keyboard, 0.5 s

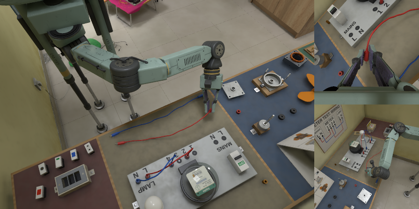R 203 754 414, 3 76 -65, -92 28 29, 13. Base. Camera 836, -3 86 50, 100 4 0

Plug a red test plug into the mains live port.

> d9 r2 s26 k16 q11 j5 x13
